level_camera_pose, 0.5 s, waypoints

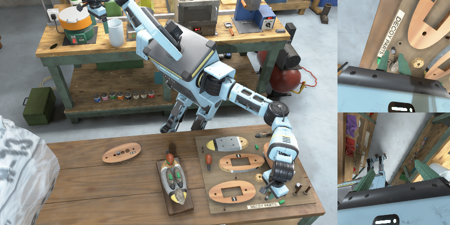R -390 777 1354, 0 100 0, -69 0 72, 110. L 437 1157 551, 1 100 1, -37 -1 93, 26. Base. Camera 1221, -1 74 67, 100 1 0
R402694589500600500431500572110 L609789388501600501463499593026 B500500500

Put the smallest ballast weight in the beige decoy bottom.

L609797387501600500463500593026
